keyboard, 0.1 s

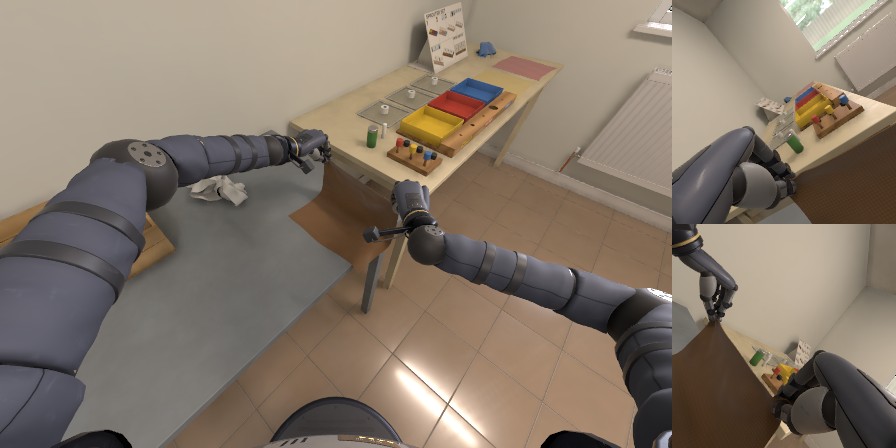R 153 482 481, 0 79 62, 0 -62 79, 0, tips 16 42 124, 19 53 126, 3 48 125, -12 47 122, -28 49 110. L -29 480 664, 33 86 38, -56 50 -66, 0, tips 15 -40 125, 20 -51 126, 4 -49 126, -13 -47 122, -28 -49 109. Base. Head 0 50. Camera 625, 0 77 64, 100 0 0

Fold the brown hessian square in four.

R> a1 f10 s2 L> a1 f11 s2
